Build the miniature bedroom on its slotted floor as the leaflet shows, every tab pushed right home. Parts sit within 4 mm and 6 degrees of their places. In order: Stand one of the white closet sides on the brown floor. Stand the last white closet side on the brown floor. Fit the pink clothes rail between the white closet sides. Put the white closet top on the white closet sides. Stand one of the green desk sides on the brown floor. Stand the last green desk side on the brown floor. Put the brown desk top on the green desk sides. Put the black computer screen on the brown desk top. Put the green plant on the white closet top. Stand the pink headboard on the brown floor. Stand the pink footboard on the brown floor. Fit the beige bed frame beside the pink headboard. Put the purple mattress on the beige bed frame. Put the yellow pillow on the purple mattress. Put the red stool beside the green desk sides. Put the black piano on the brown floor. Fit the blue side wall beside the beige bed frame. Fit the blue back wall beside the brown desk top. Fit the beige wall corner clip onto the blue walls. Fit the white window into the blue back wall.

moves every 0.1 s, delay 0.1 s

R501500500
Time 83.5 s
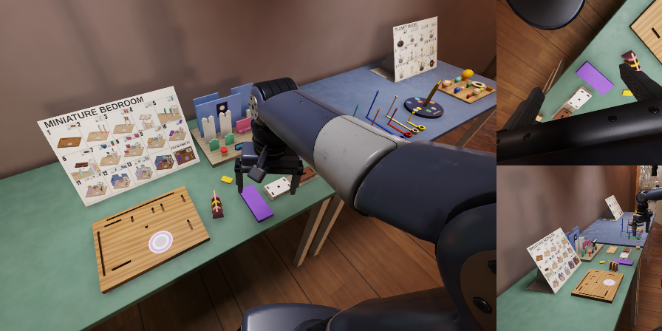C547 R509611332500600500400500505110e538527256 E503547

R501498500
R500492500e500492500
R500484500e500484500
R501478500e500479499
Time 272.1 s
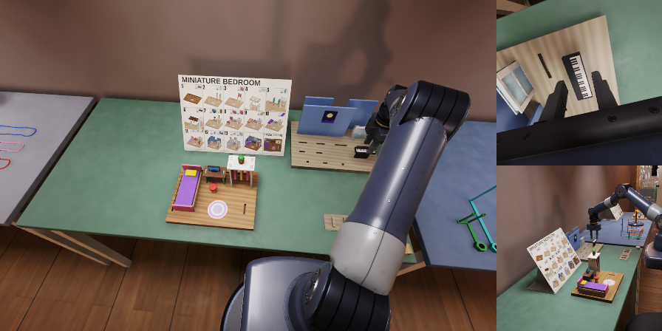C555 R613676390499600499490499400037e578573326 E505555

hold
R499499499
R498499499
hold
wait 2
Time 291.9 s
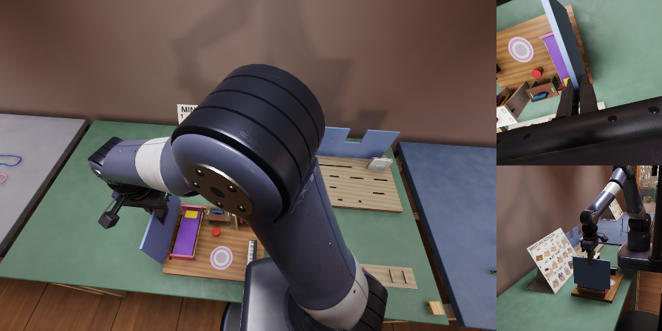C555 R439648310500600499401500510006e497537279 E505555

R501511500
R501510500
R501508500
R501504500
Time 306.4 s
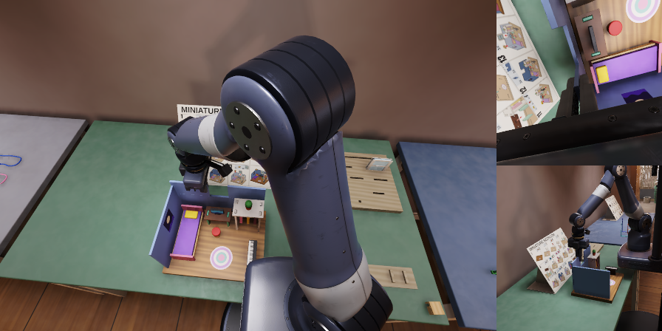C555 R465655334500600500490500400006e507537290 E505555

R501505500
R501505500
R501505500
R501506499
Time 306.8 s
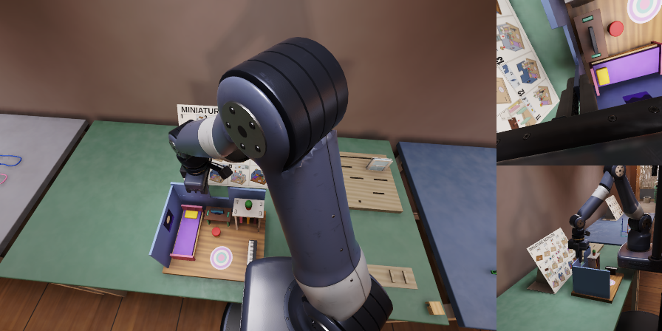C555 R465658334500600500490500400006e506538291 E505555

R501505499
R501503500
hold
hold
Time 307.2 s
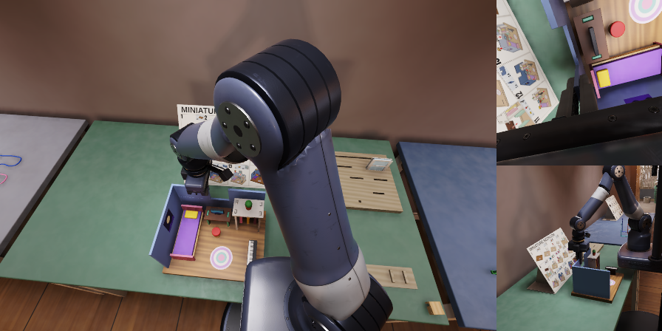C555 R465660334500600499490500400006e505539292 E505555

hold
R501501499500500500540
R501500499500500500540
R501499500500500500538
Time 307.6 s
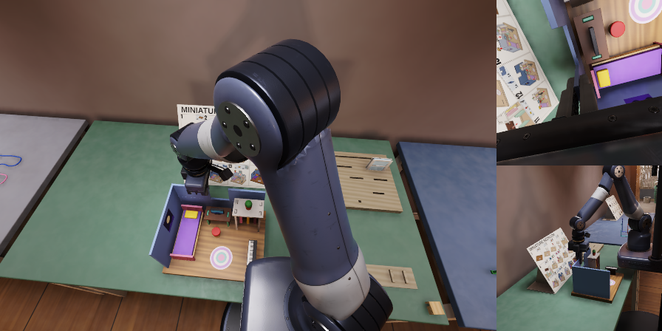C555 R465660334500600499490499400014e505539292 E505555

hold
R501497500
R501494499
R501488499
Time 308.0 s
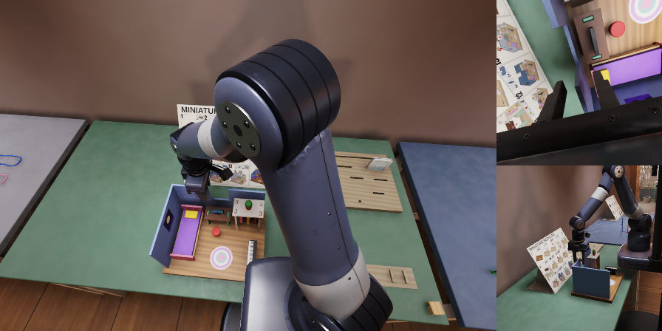C555 R465659334500600499490499400047e506538292 E505555

R501482499
R502478499
R506476498500501500500
R519477496500504500500
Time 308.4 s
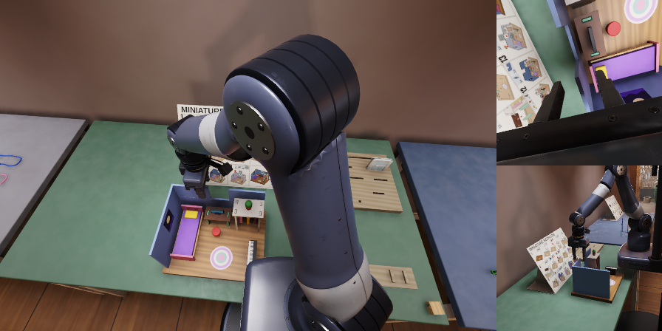C555 R466651334500600499490499401047e510535287 E505555

R534480494500507500500
R549486492500510500500
R559491490500512500500
R563496488500513500500
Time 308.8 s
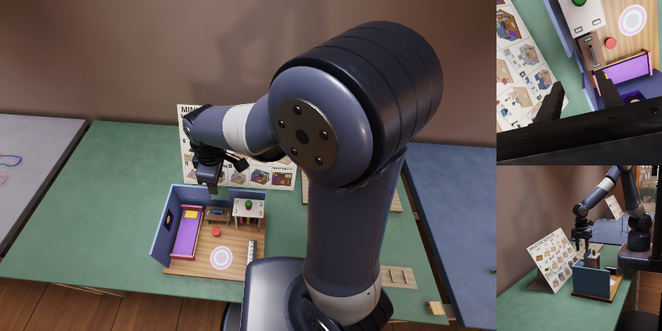C555 R486643331499600500476499403047e523528279 E505555

R563500487500514499500
R563504485500514499500
R563506483500514499500
R563508481500514499500
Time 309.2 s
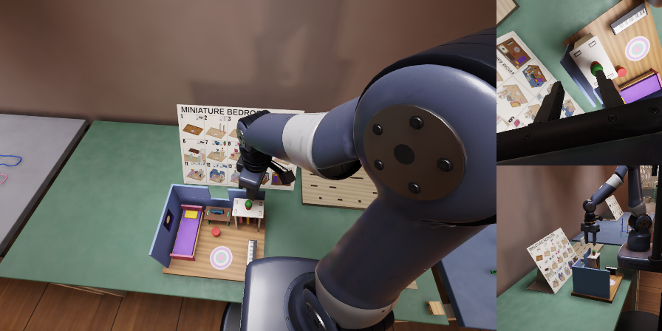C555 R509644325499600500458499409047e534525269 E505555

R561509481500514499500
R561511479500515499500
R559512477500515499500
R558514476500514499500
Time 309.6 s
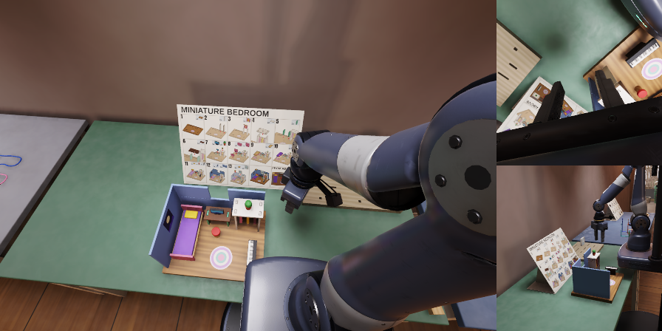C555 R536648317499600500439499421047e539524263 E505555

R558515475500514499500
R557516473500514499500
R556517473500514499500
R555518472499514499500
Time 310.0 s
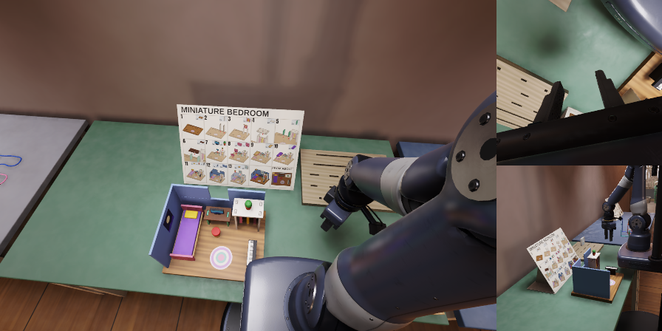C555 R564656304498600501422499437047e544524266 E505555

R555519470499514499500
R554520468500514498500
R553521467499515498500
R552521467499514499500
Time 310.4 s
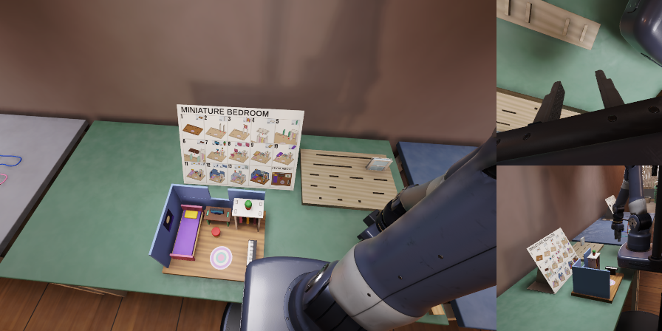C555 R584664292499600501412499453047e561528271 E505555

R551522466499514499500
R550523464499514499500
R549524464499514499500
R548525464499514499500
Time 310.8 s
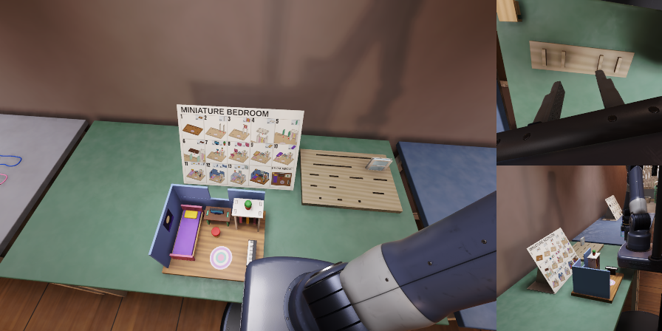C555 R605673277499600501404499473047e582536267 E505555

R547526464499513499500
R543525467499512499500
R537523472500511499500
R528518481500509499500
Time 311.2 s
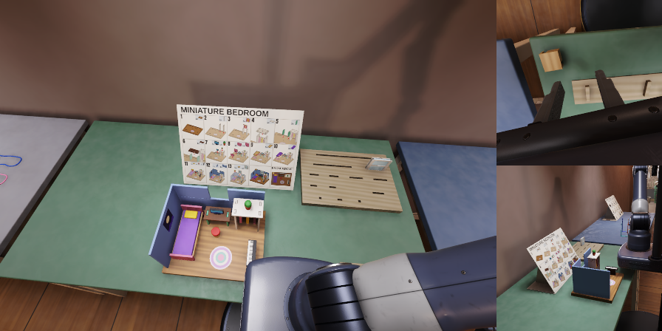C555 R624684262499600501400499492047e599546259 E505555

R520514489499506499500
R510508496
hold
hold
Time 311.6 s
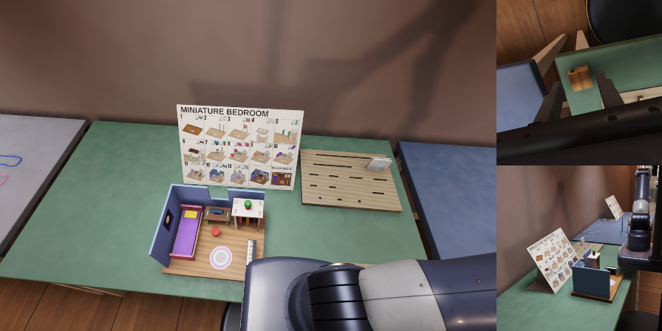C555 R631689258500600500400500500047e603550257 E505555

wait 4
R499500501
hold
hold
R499499500
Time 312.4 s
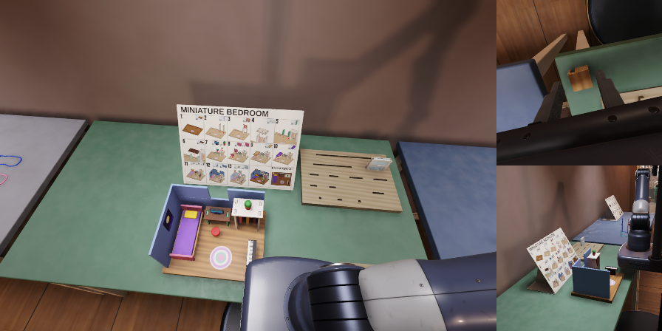C555 R631689258500600500400500500047e603550257 E505555

hold
R499504500
R500512500500501500500
R500516499
R499515499
R499510499
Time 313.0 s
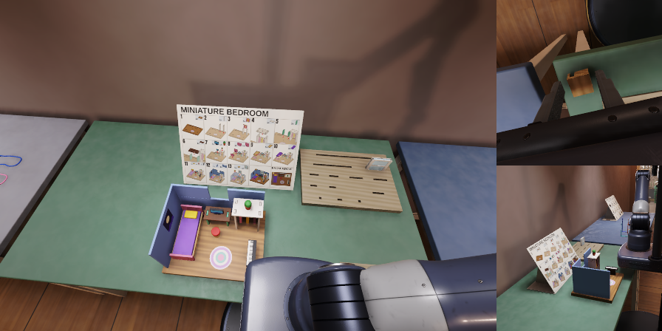C555 R631695257500600500400500500047e607555257 E505555

R500504500
hold
hold
hold
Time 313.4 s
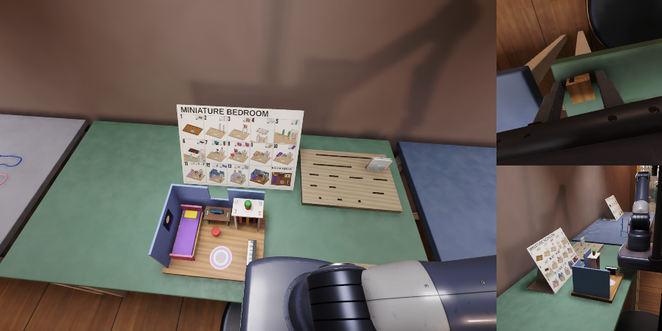C555 R631696257500600500400500500047e608556257 E505555

R499500500500500500460
R499500500500500500460
R499500500500500500460
R500499500500500500464
hold
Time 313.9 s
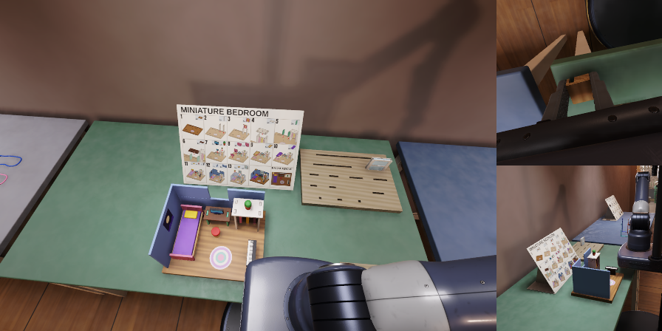C555 R631697257500600500400500500031e608556257 E505555

hold
R499495500
R499487500
R499479500
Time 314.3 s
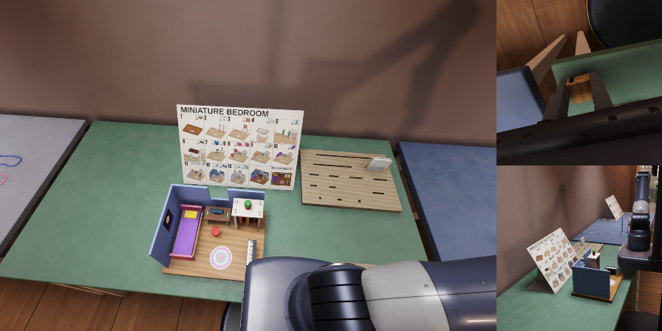C555 R631695257500600500400500500031e606554257 E505555

R499473500
R499477500
R499489500
hold
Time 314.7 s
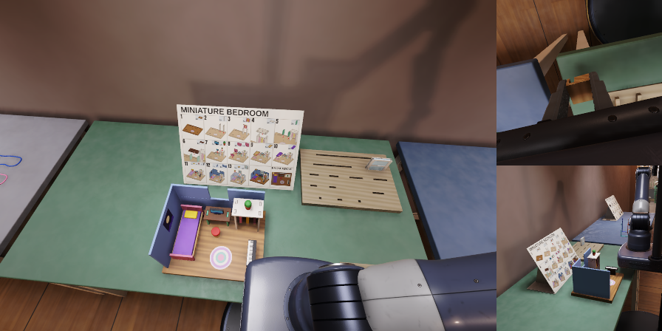C555 R631685257500600500400500500031e600547257 E505555

hold
R491496505499497500500
R479491511499494501500
R466485520498489502500
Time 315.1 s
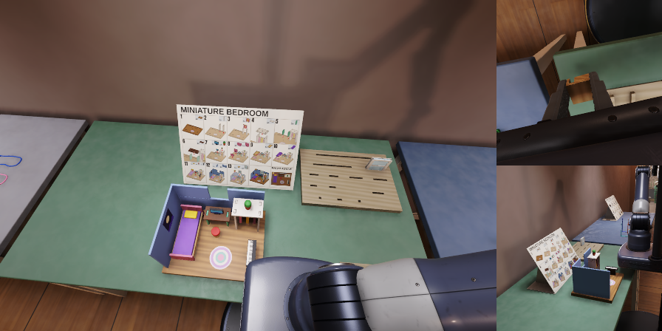C555 R627683260499600499400499496031e597545259 E505555

R456481527497485502500
R450478530496484503500
R449477531496484503500
R450477531496484503500
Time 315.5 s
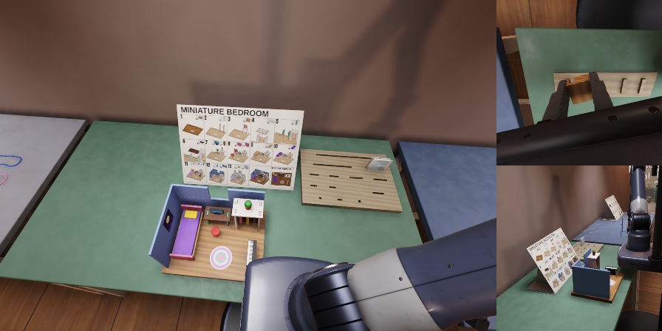C555 R607674272497600493404495473031e582535269 E505555

R449477530497484503500
R449478530497484502500
R449478529496484502500
R449478529496485502500
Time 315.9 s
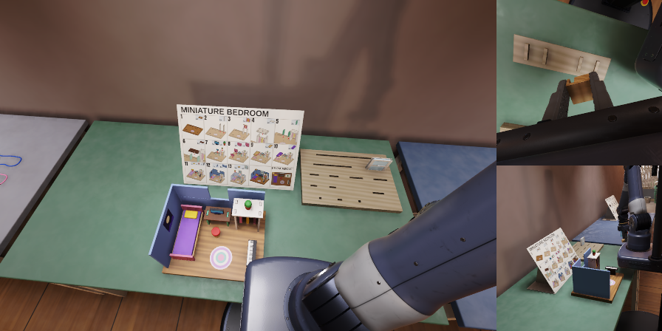C555 R584664286498599485413491451031e560528273 E505555

R449479528497486502500
R448479528497485502500
R448480528496485502500
R447481527496486502500
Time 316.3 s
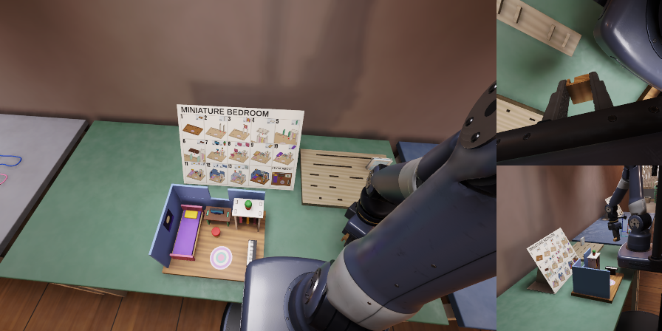C555 R562655298501598479427486433031e545525269 E505555

R447481527497487502500
R446482526497487501500
R445484525496487501500
R443485525496487501500
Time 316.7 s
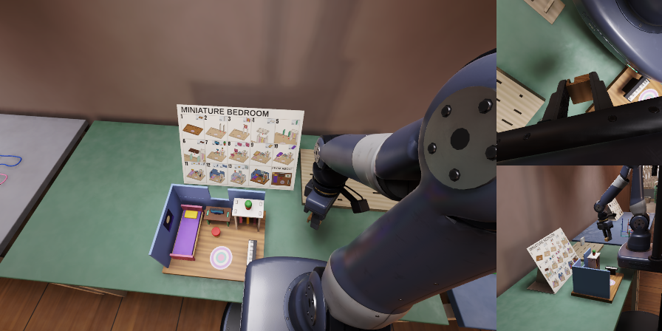C555 R535646310506596474444482419031e538525270 E505555

R442486524497487501500
R442487522497488501500
R442489521497489500500
R441491521497489500500
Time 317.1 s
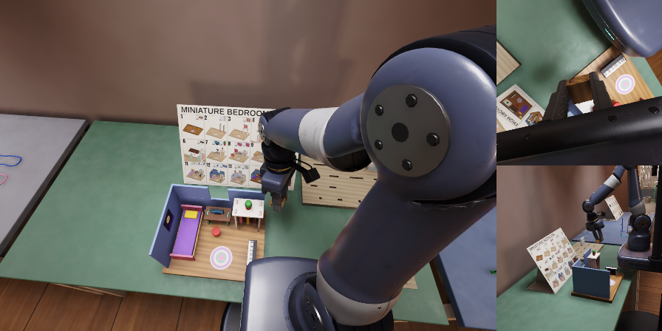C555 R513642318512595472457479412031e530527278 E505555

R440493519497489500500
R439494518497490500500
R439496517497490500500
R439499515497491500500
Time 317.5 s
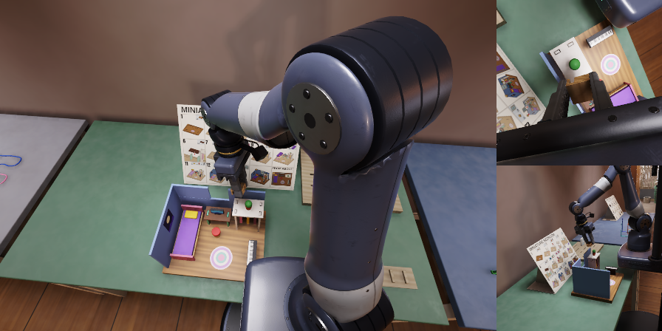C555 R487639326518594470472476407031e516533288 E505555

R439502514498492500500
R438505512498492500500
R440508510498493500500
R446511509499495500500
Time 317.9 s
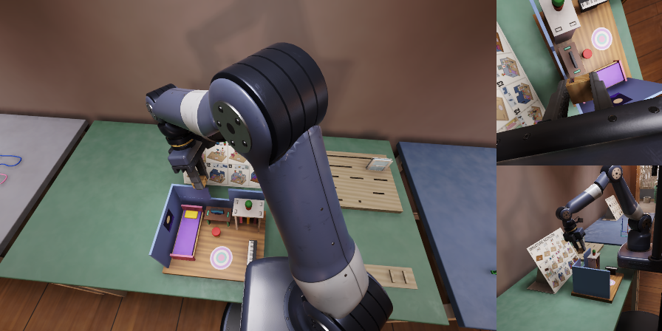C555 R460641331523592469483473405031e499544296 E505555

R453514508499496500500
R467514507
R480513506500499500500
R491507503
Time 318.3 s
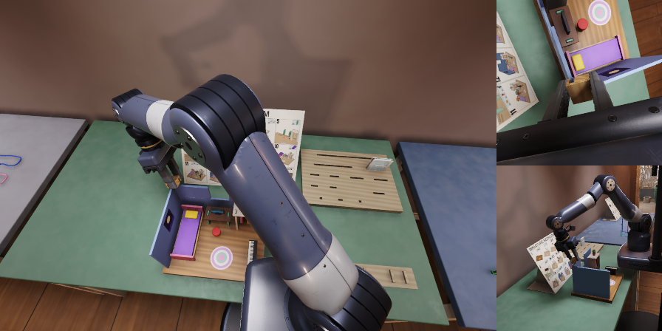C555 R445647334525592469487472405031e488555301 E505555

hold
hold
hold
hold
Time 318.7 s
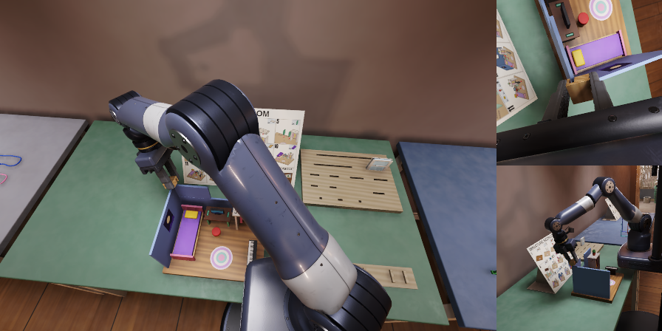C555 R444648334525592470487472405031e487556302 E505555

hold
R502499499
hold
R502499499
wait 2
R501503500
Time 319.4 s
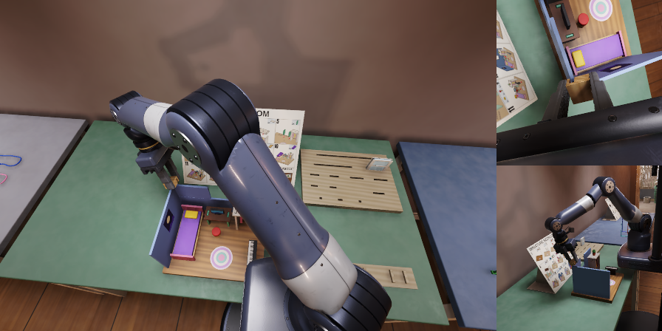C555 R445648334525592470487472405031e488556302 E505555

R500506501
R501505500
R502502499
R503500497
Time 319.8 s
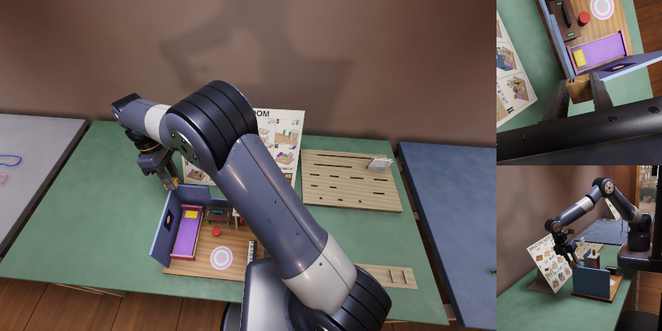C555 R445650334525592469487472405031e487556302 E505555

R503499496
R503500497501500501500
R503500498502500502500
R503501498506500505500
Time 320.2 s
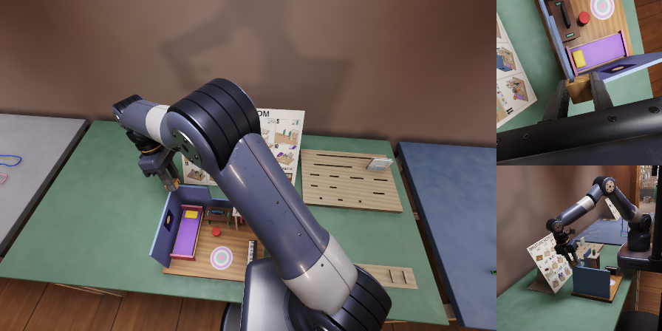C555 R445650334523593471487473404031e488555301 E505555

R503503498510500509500
R503503498513500510500
R502504498513500510500
R502504499513500510500
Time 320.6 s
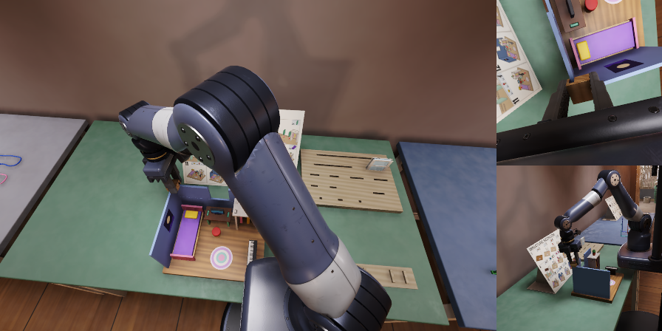C555 R445651333509599488490489401031e494546294 E505555

R501504500512500510500
R501502500507499506500
hold
hold
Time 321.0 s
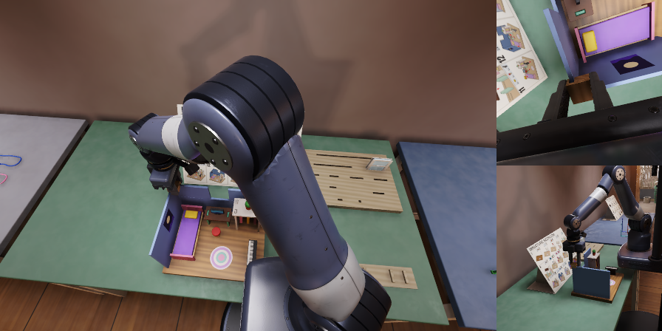C555 R445653334499600499491499400031e498542291 E505555

R501501499
R501504500
R501506500
R501505500
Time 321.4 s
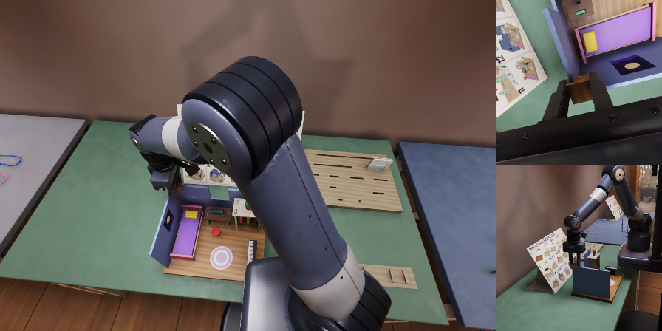C555 R445654334500600499491499400031e497543291 E505555

R501503499
hold
hold
R501501499500501500510
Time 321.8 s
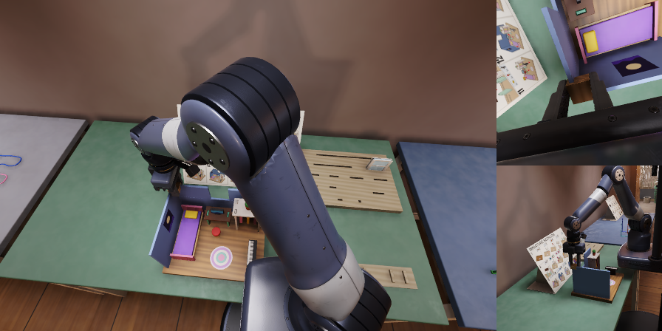C555 R445655334499600499491499400031e497543291 E505555

R501500499500501500508
R501499500500500500500
R502498500
R501497500
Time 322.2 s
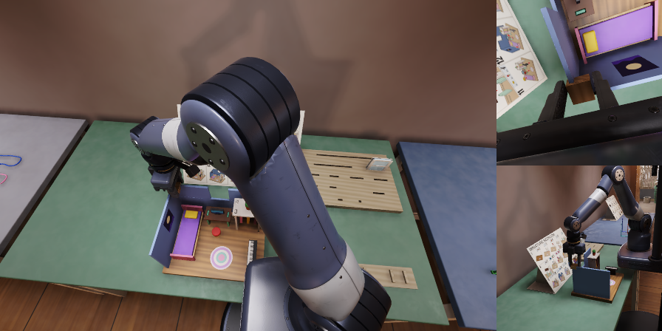C555 R445655334500600499490499400039e497543291 E505555

R501494499
R501488499
R502482500
R508481501
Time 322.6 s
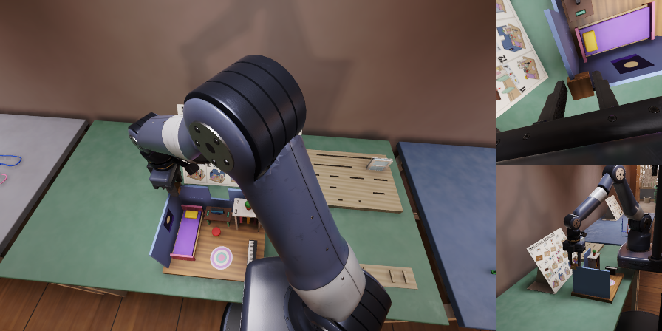C555 R446650334500600499490499400039e499541290 E505555

R517484504
R535488507
R551492511
R560496512
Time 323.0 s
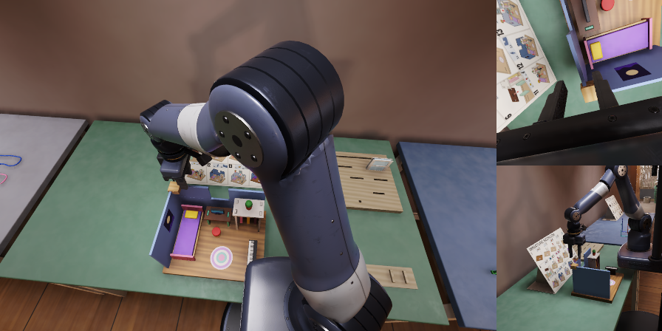C555 R460645337499600499490499400039e508536288 E505555

R562499512
R563502512
R562504513
R563506513
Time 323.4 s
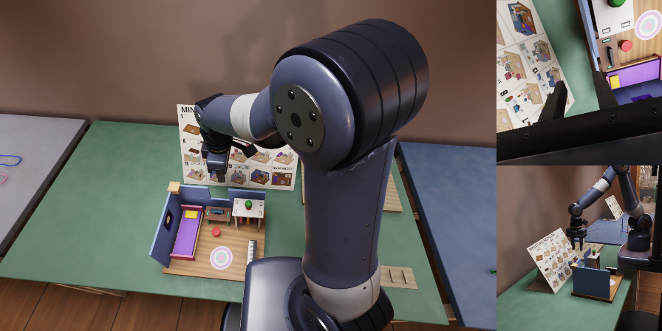C555 R487646343499600499490499400039e521531287 E505555

R563506514
R563507514
R562508514
R562509514
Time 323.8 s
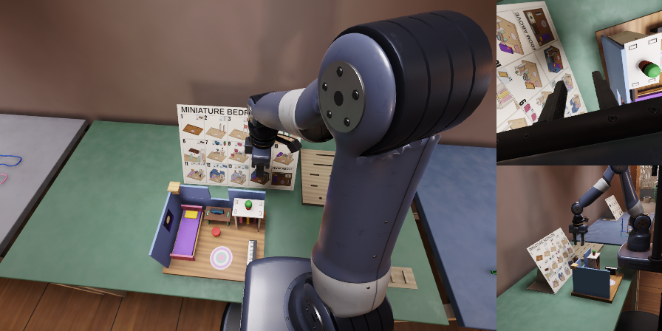C555 R513649349499600499490499400039e530531290 E505555

R563510515
R563510515
R561510516
R562511516
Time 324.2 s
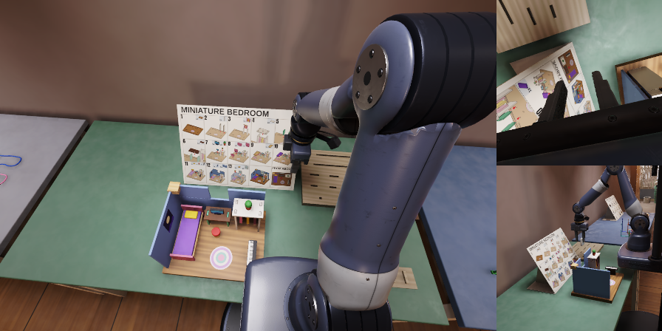C555 R541653355498600499490499400039e540533296 E505555

R562511516
R562512516
R562512517
R561512517
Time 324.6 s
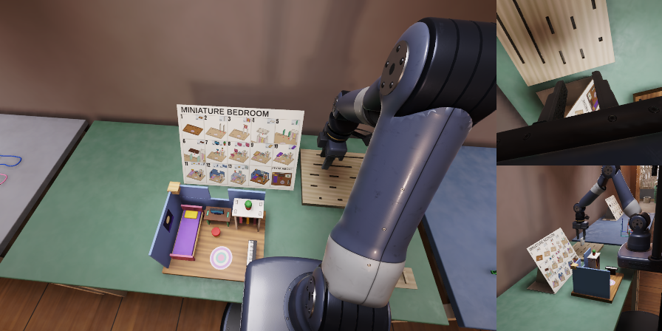C555 R567658362498600500490499400039e553539304 E505555

R561513517
R561513517
R561513517
R561514516
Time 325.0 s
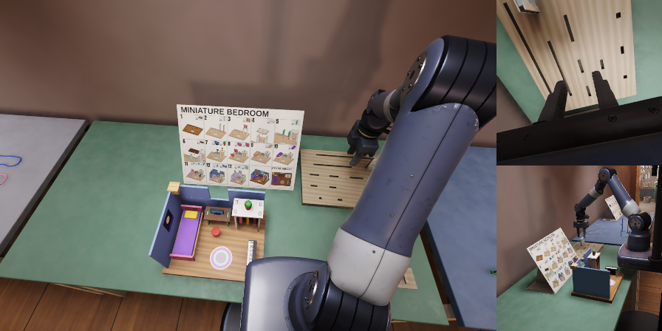C555 R594664369499600500490499400039e567549312 E505555

R559515515
R555514514
R548513512
R535510509
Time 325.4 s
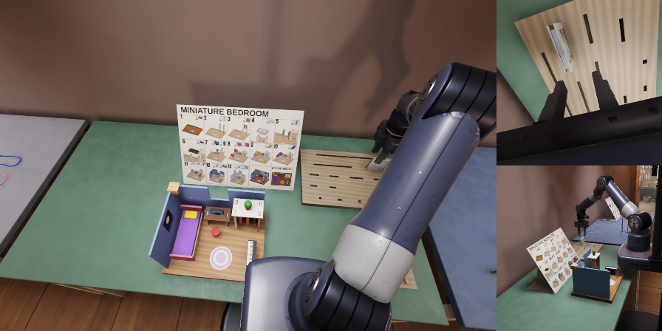C555 R618670375499600500490499400039e580562317 E505555

R523508505
R511504502
hold
R500499500
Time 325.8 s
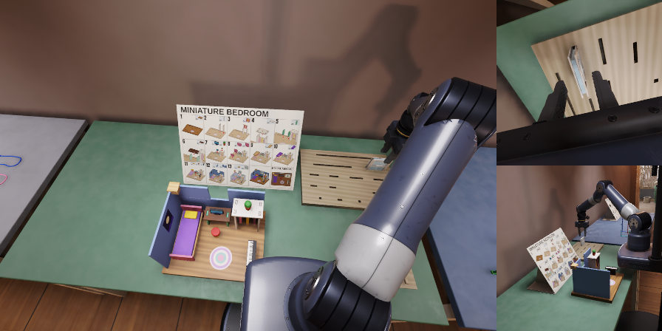C555 R624673377499600500490500400039e584567319 E505555

hold
R500501499500500499484
R499511499
R499521500
R499524500
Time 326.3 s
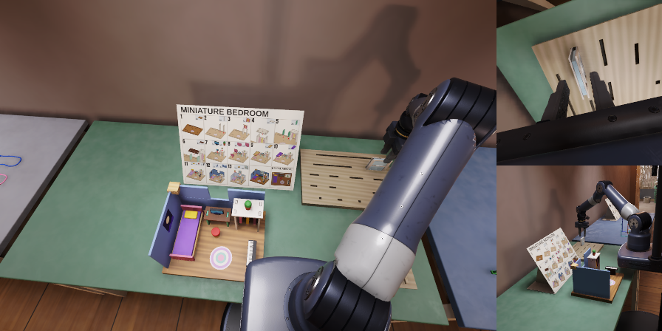C555 R624676377500600500490500400024e584569320 E505555

R500522499
R499518499
R500514499501501500500
R499507499
